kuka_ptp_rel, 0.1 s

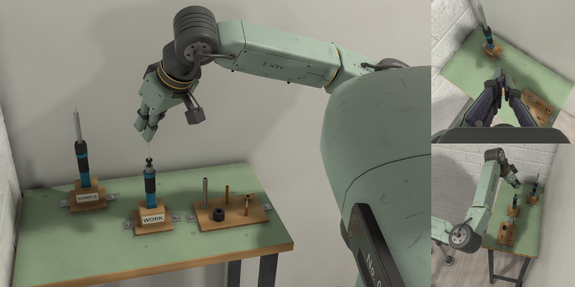R joints 10 103 -67 108 -95 89 -127, 604 406 234, 35 38 -86, 74 -67 0, 2. Torso joints 613. Base. Camera -206 294 692, 85 -2 -52, -1 -100 2

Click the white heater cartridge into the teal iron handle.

PTP_REL {A1 0.13, A2 -0.08, A3 -0.03, A4 0.16, A5 -0.04, A6 -0.06, A7 0.02}
GRIP(0.0)
